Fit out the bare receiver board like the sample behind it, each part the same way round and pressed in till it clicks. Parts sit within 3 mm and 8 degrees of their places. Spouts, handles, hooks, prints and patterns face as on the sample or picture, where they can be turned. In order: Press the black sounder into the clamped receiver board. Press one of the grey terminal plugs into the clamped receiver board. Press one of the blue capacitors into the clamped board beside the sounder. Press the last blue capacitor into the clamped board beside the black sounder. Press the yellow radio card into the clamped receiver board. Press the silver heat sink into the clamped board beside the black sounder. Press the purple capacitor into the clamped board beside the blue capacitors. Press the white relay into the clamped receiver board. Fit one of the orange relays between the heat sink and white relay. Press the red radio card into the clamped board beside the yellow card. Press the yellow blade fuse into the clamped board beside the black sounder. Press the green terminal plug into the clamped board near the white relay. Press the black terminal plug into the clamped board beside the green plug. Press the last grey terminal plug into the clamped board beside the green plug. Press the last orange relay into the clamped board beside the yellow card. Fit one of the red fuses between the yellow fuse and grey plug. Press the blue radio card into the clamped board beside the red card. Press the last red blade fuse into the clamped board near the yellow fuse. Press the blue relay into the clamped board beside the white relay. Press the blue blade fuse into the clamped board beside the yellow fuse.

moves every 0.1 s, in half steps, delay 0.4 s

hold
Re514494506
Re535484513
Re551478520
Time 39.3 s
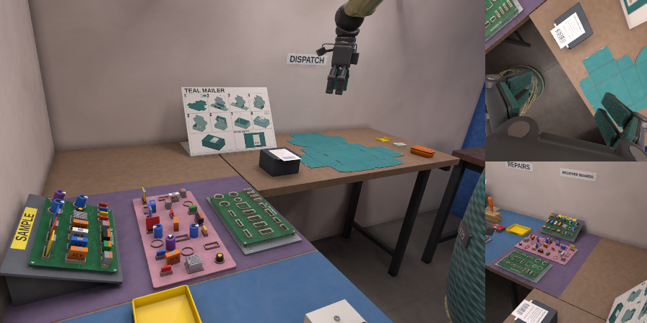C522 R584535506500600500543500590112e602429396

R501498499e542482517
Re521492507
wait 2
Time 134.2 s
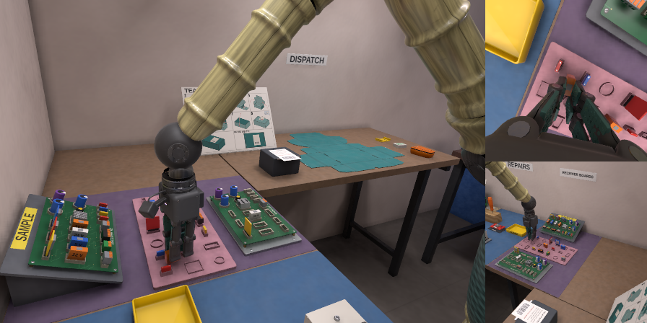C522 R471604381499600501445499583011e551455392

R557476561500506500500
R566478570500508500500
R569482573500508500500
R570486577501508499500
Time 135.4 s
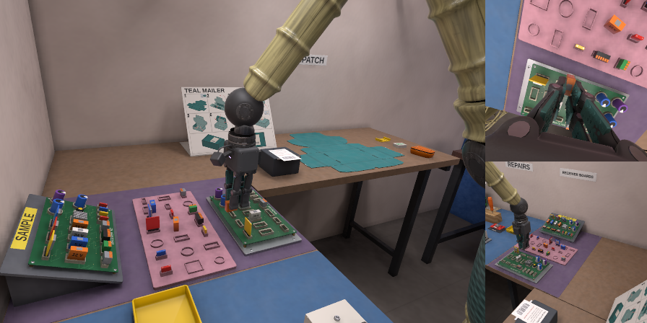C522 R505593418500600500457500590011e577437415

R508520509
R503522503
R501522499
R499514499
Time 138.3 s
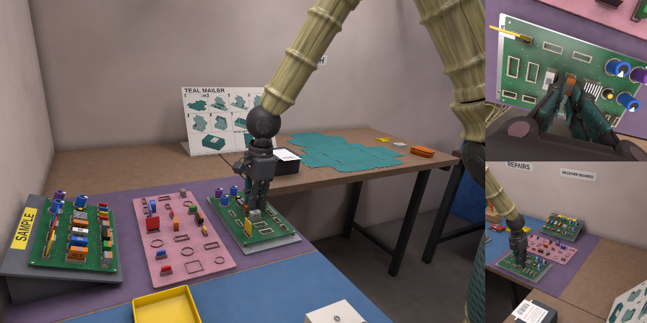C522 R515604429499600500461500592011e574441422

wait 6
R500500500500500500510
R500500500500500500507
hold
hold
hold
R501492499
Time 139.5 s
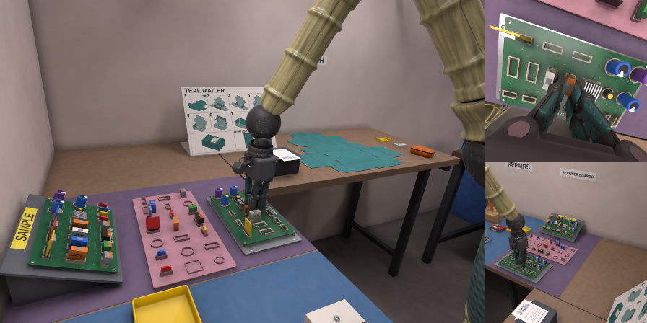C522 R515604429499600500461500592020e574441422

R501482499501500499500
R501474499
R499472499
R492476497
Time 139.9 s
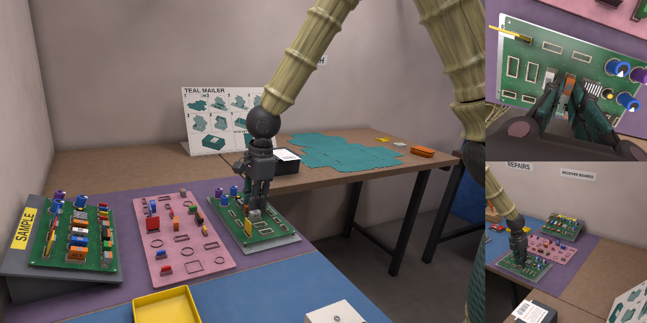C522 R515603429499600500461500592018e575440422

R479484493
R458488485
R438492480
R420494472
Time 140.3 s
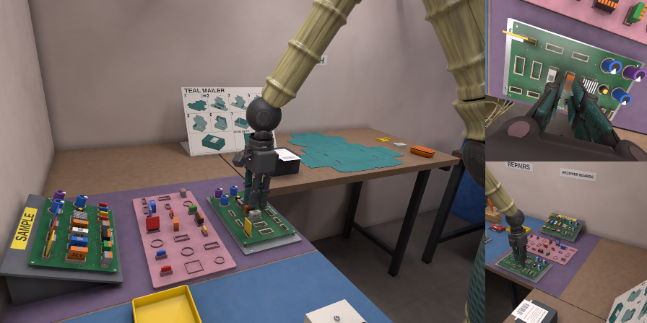C522 R514598429500600500461500592018e578438421

R407496468
R400498466
R399498468
R399498468
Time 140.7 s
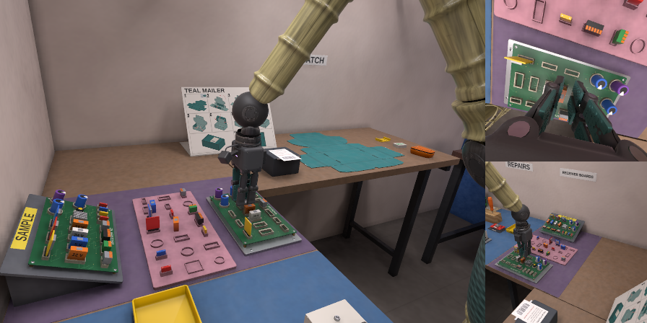C522 R501596424500600500461500592018e573440418

R400500466
R400500466
R400500466
R413500471
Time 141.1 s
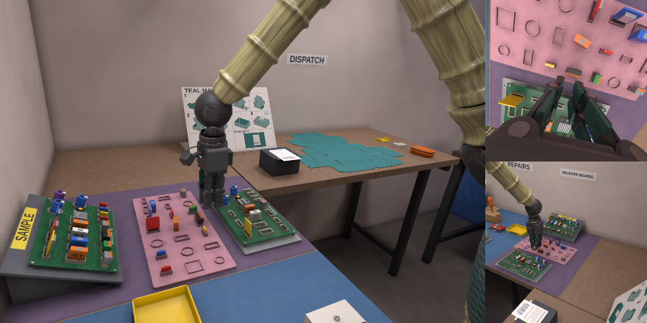C522 R479595418501600500461500592018e561448413

R428500478
R449498482
R468498487
R483498494
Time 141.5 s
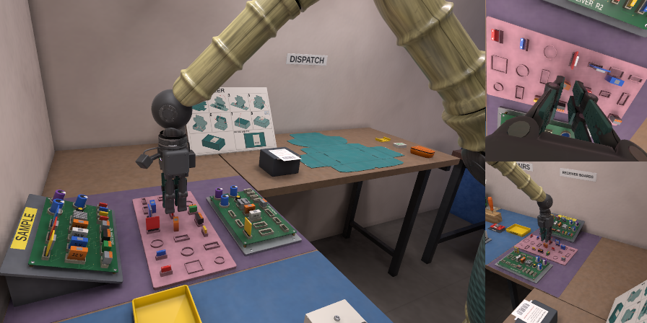C522 R457596410501600500461500592018e549458408

hold
hold
hold
R501502499
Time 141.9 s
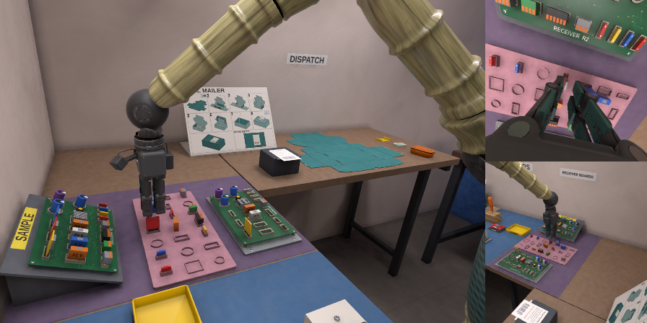C522 R450596408500600500461500592018e545462406

R501510496
R503520494
R501530496
R501534499
R500528500
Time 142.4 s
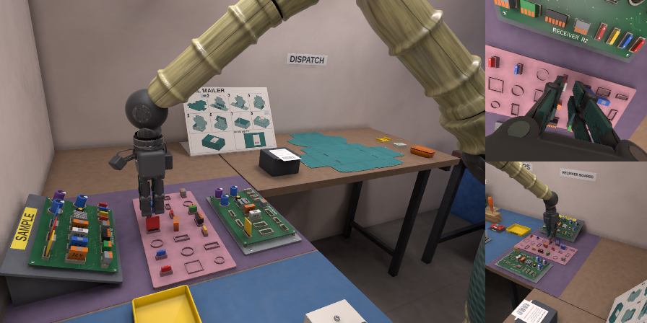C522 R450596408500600500461500592018e545463406

R500520500
hold
hold
hold
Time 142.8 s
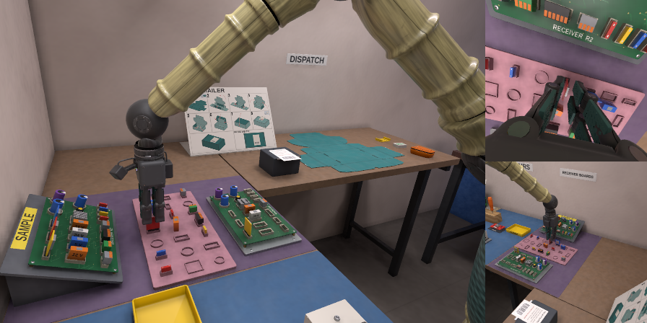C522 R451602407500600500461500592018e542466406

R500500500
R500500500500500500481
hold
hold
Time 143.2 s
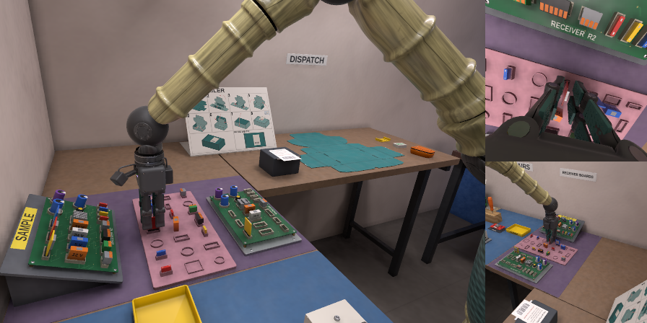C522 R451604407500600500461500592018e542466406

hold
R500498500
R500488500
R501476499
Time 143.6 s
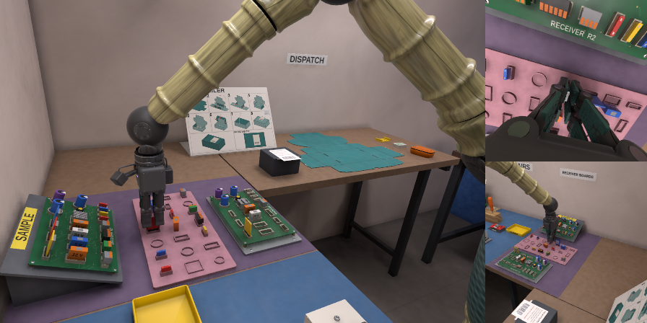C522 R451604407500600500461500592006e541466406

R504470499500502500500
R507470499500504500500
R516474502500514500500
R528476503500524500500
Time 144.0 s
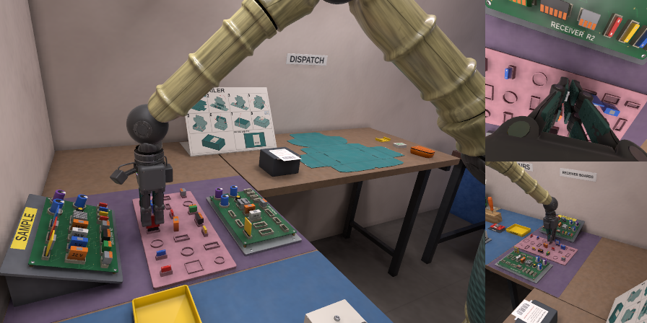C522 R451602407500600500461500592006e543465406

R540482503500532500500
R544486505501536499500
R547492505501538499500
R544494505500538500500
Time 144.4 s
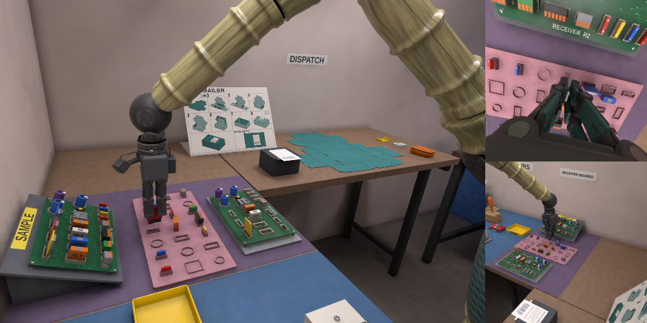C522 R455596408499600500473500596006e547460404

R544498505500536500500
R545500506499536499500
R547502505499538499500
R545502503500538500500
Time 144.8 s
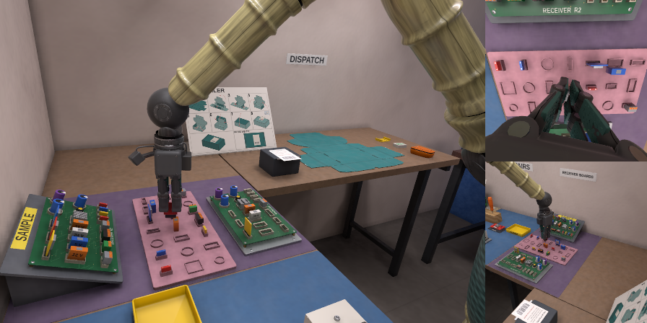C522 R465594409499600501501499600006e552454399

R547502505501538499500
R547504505500538500500
R544504505500538500500
R545502506500538500500
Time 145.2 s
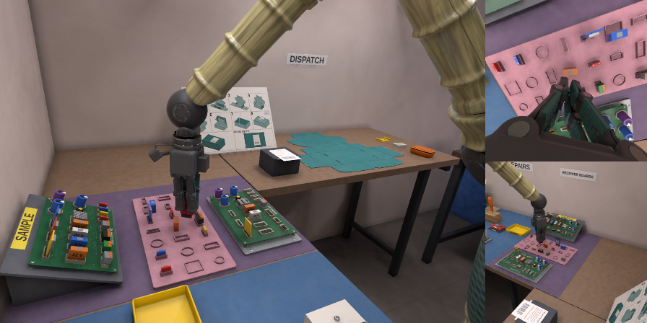C522 R474594410500600500526500597006e557450394

R545502503500538500500
R545504503500536500500
R545504506500536497500
R545506506500538497500
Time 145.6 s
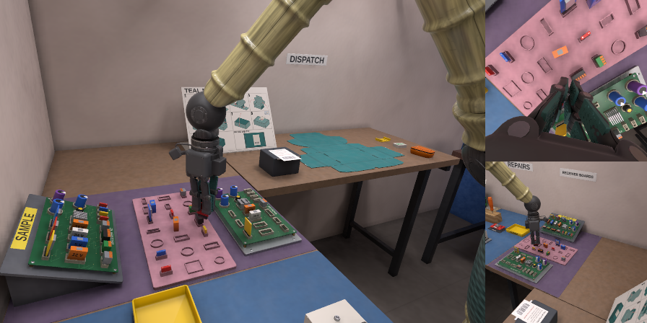C522 R483595411499600500553500585006e561447388

R544506505500538500500
R545504503500538500500
R544504505500534500500e513494473
R538504505500530500500
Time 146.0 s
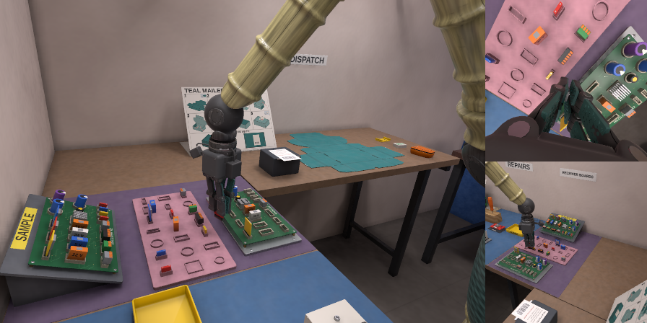C522 R493596412500600501574500567006e564444383

R525504503500522500500
R516504502500514500500
hold
hold
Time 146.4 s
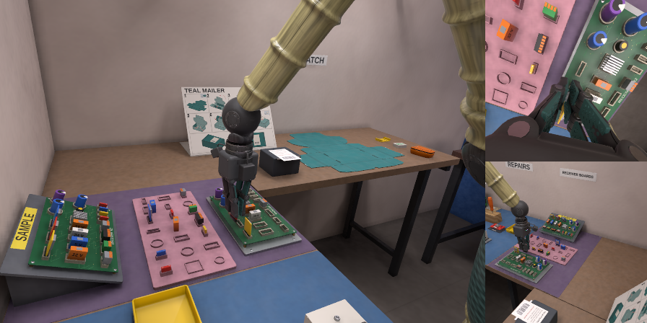C522 R502597413500600501589500545006e567443378

R501500499
hold
hold
hold
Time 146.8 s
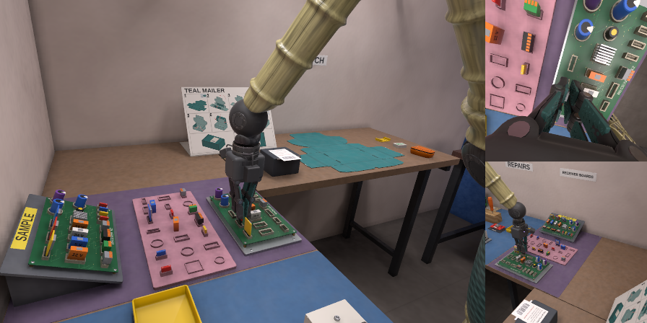C522 R504598414500600501592500540006e567443377

hold
R500502500500502500500
R500506500
R500510500
R500512500
R500510500
R500512500
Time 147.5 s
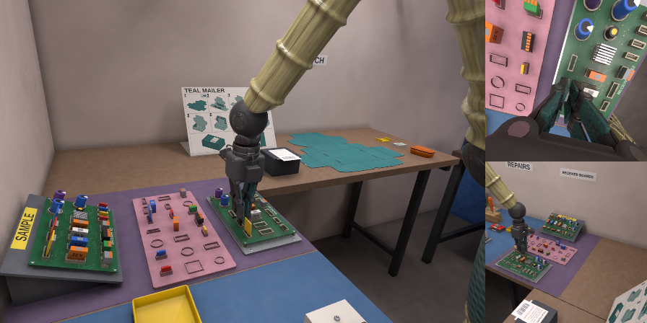C522 R505598414500600501592500539006e567443377

R500514500
R500516500
R500518500
R500520500
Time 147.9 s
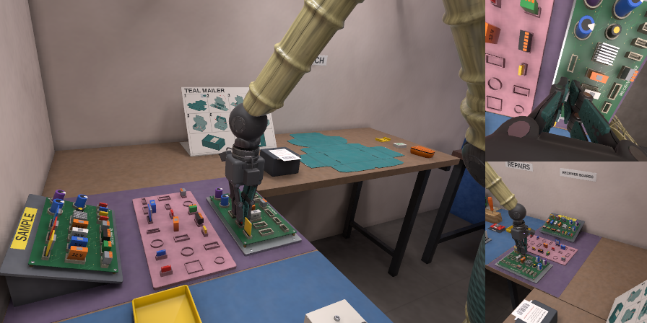C522 R505600414500600501592500539006e565444378

R500526500
R500530500
R500534500
R496502501
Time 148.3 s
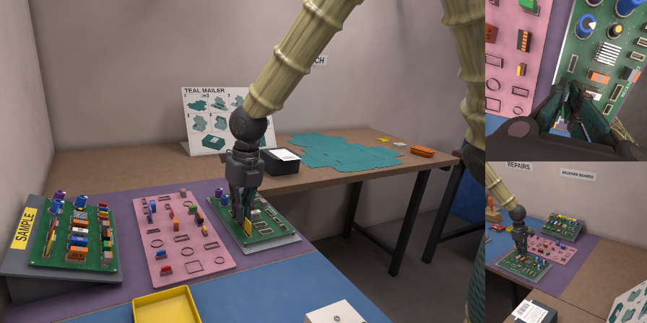C522 R505601414499600500592500539006e564444379

R499502501
hold
R500504500
hold
hold
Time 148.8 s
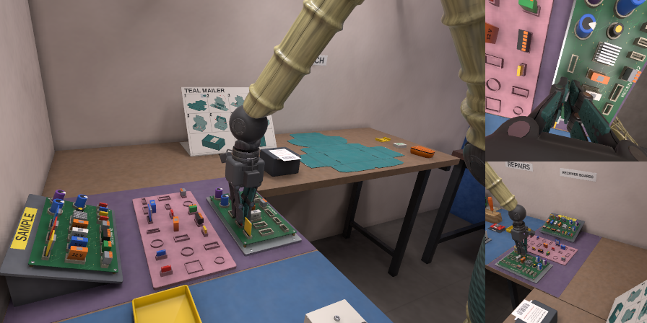C522 R504601414500600500592500539006e565444378

R500500500
hold
hold
hold
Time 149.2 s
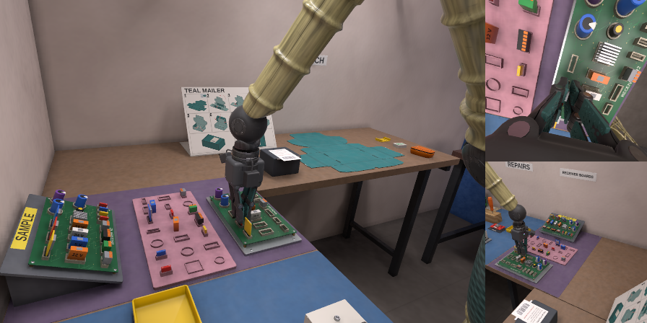C522 R504601414500600500592500539006e565444378

hold
R500500500500500500513
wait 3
R501494499
R501480499
R499468499
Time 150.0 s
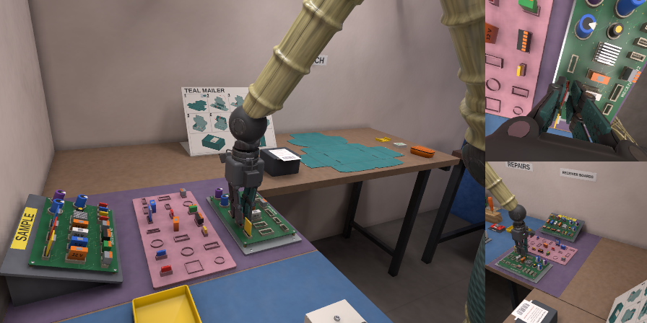C522 R504601414500600500592500539019e565444378

R494466497
R483470494
R466474488
R453484484
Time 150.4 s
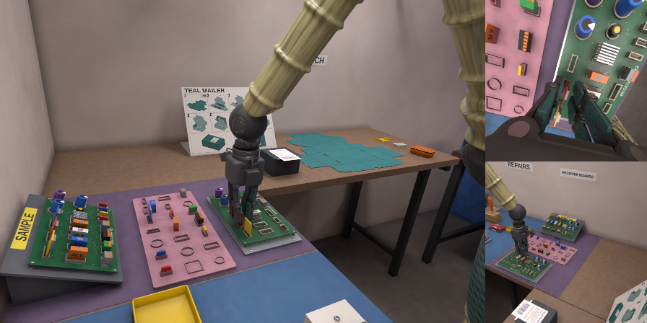C522 R504598414500600500592500539019e567443377

R446498482
R444514482
R444532482
R451538484
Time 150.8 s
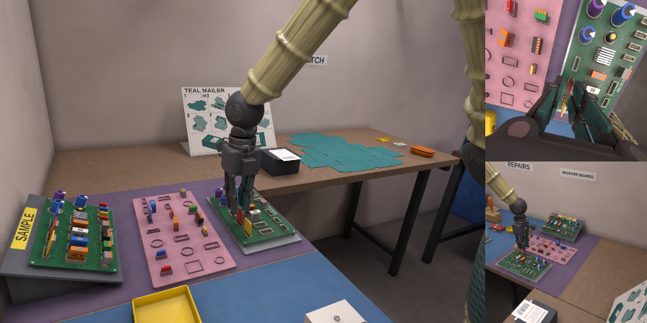C522 R499592412500600500592500539019e568443373

R465536487
R479526490
hold
hold
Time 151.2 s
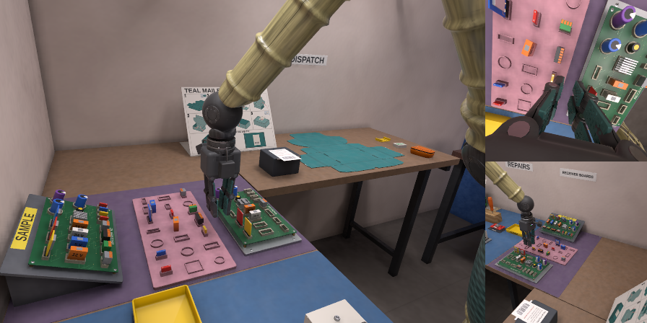C522 R487596408500600501592500539019e559450372

R500498500
hold
R497504500
R496514499
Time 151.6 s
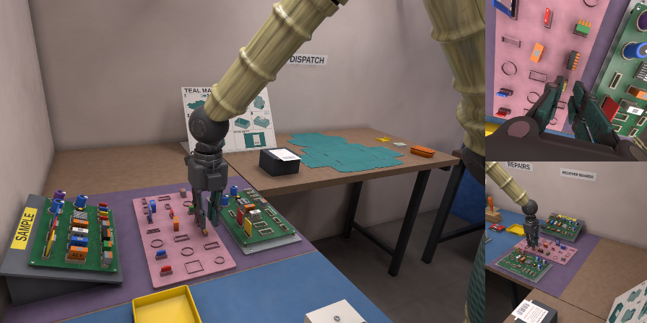C522 R483601406500600501592500539019e556453372

R496522499
R497526497
R499520499
R500510500
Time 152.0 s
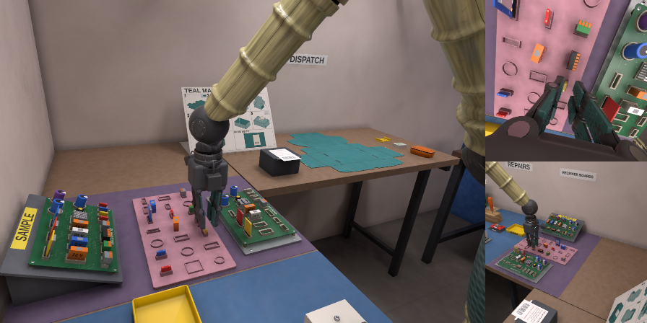C522 R483602406500600500592500539019e555453372

hold
hold
hold
R500498500500500500481
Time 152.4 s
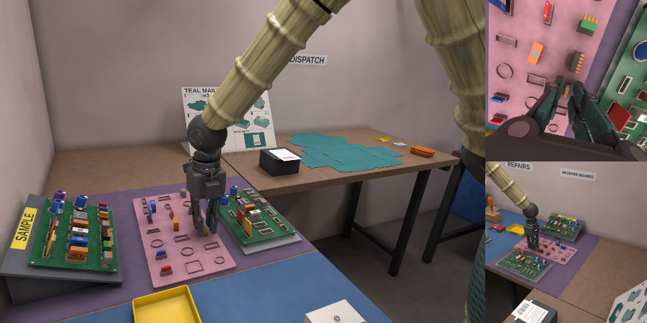C522 R482606406500600500592500539019e553456373

hold
hold
hold
hold
hold
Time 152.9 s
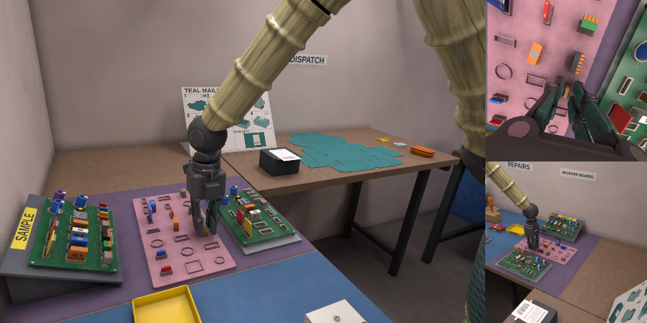C522 R482606406500600500592500539005e553456373

R501496499
R501488499
R500480500
R500474500499498499500
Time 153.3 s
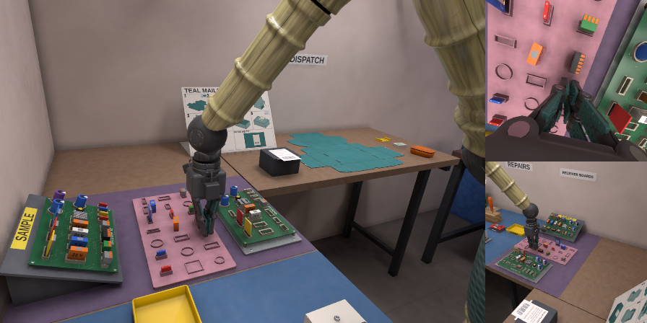C522 R482606406500600500592500539004e553456373

R504470504499494499500
R513468516500484500500
R521468524500476500500
R525470531500468500500
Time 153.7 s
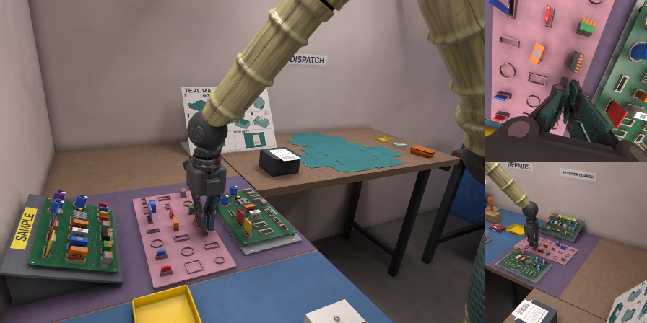C522 R482602406500600500592500540004e555454372

R526474536500464500500
R528478534501462499500
R528480534501462499500
R528488534501464499500
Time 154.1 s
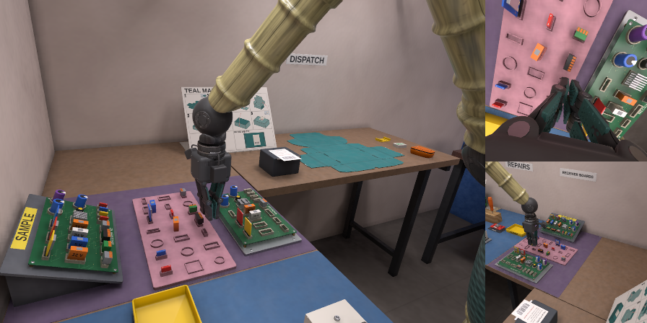C522 R486596411500600500584500555004e560448379

R526492536500464500500
R526498536500462500500
R528500534500462500500
R528502534500464500500
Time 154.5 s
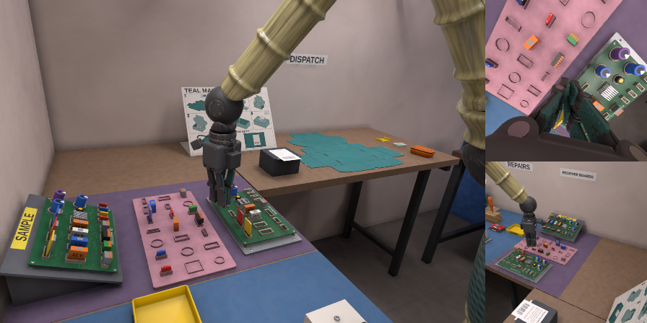C522 R492592419500600500565500576004e566442390

R528504534501464499500
R526504536501462499500
R526504536500462500500
R529506536500464500500
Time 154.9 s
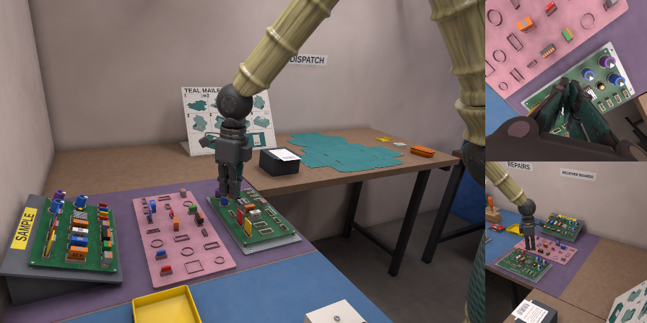C522 R498592426500600500541500591004e570440403

R529508536500464500500
R526508536501462501500
R526508536501462501500
R528508534501464499500
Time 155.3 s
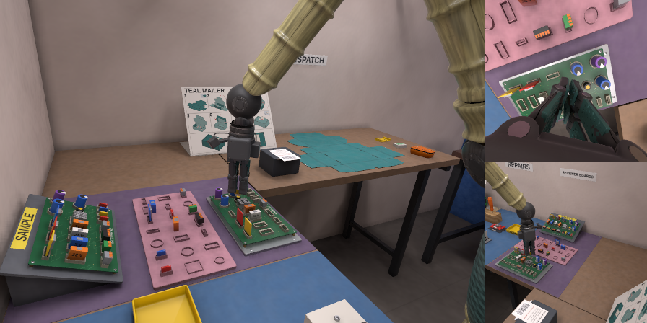C522 R504593434500600500514500599004e574439415

R528510534501464499500
R527514533500462500500
R524516530500468500500
R518516524500476500500
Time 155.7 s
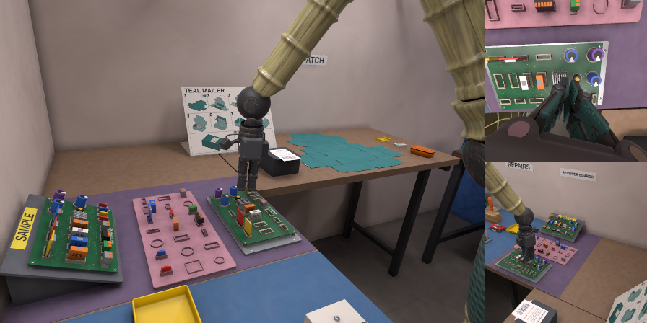C522 R510595442500600500486500599004e579439426

R513514513501486499500
R506506503501494499500
hold
R499498499
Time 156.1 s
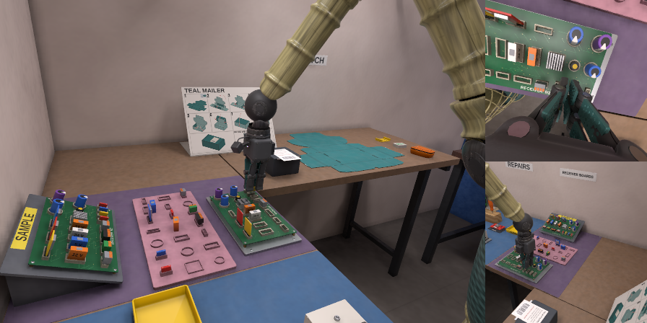C522 R515598449500600500463500593004e582440437

hold
R500502500
R500504500
R499506499
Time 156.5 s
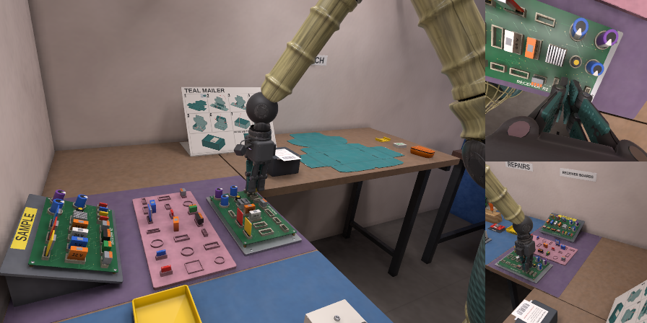C522 R516599449500600500461500592004e582441437

R499508499
R501510499
R501510499
R500512500
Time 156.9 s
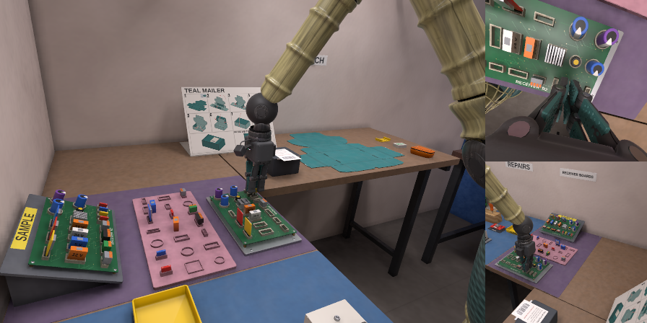C522 R516600449500600500461500592004e581441437

R500516500
R500520500
R500522500
R500524500
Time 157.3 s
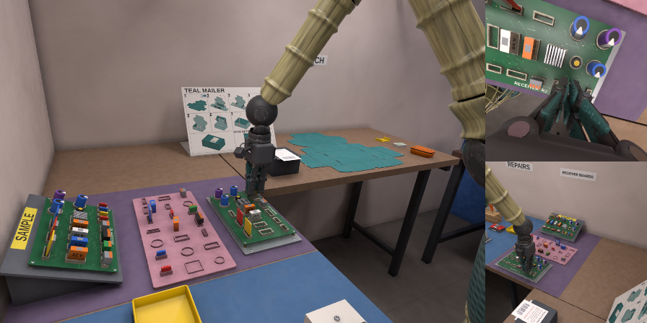C522 R516601449500600500461500592004e580442437

R500528500
R500534500
R500536500
R500540500
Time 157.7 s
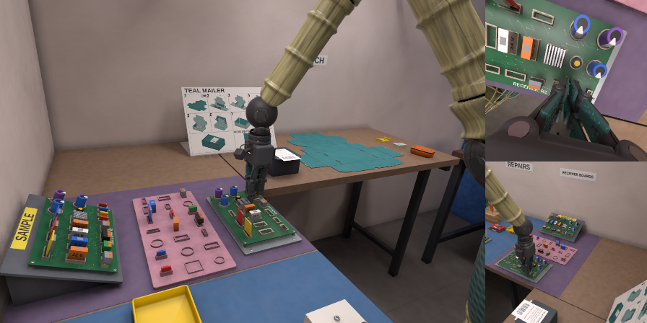C522 R516602449500600500461500592004e579442437

R499502501
hold
R499502501500500500500
hold
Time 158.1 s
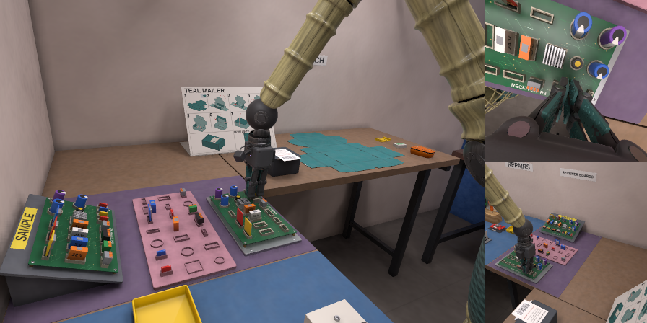C522 R516603449500600501461500592004e578443437

hold
hold
R500500500500500500500
hold
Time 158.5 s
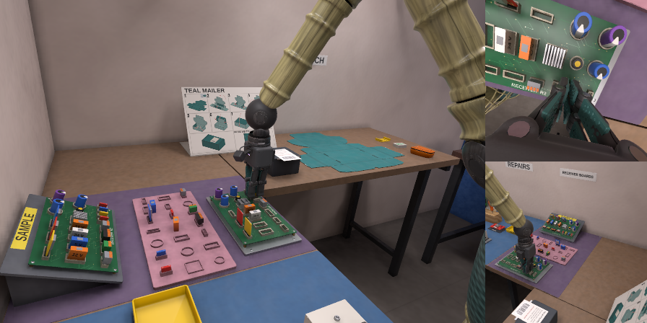C522 R516603449500600500461500592004e579443438

hold
hold
hold
R500500500500500500520
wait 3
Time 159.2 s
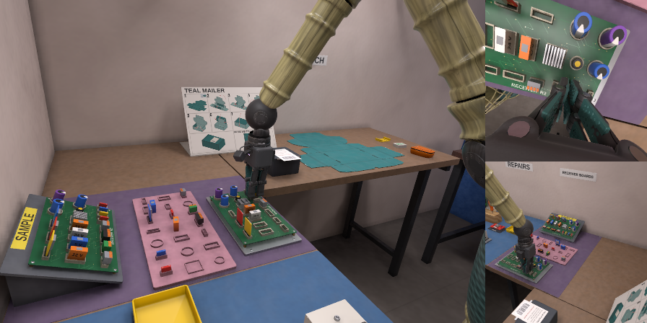C522 R516603449501600500461500592004e579443438

R500494500
R500480500501500501500
R493466496
R482456490
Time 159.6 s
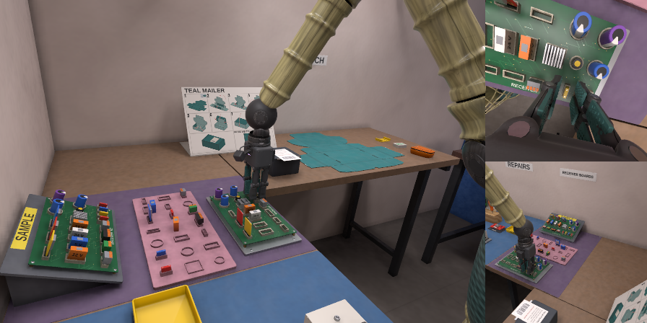C522 R516603449501600500461500592026e579443438

R459460481
R437472472
R418488465
R408496461
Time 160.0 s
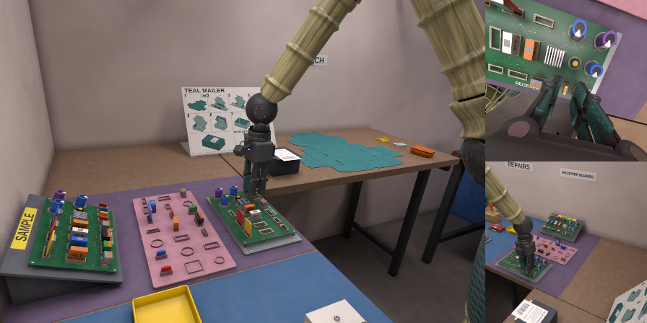C522 R513596448500600501461499592026e582440436

R407504459
R408510461
R413516462
R418522465
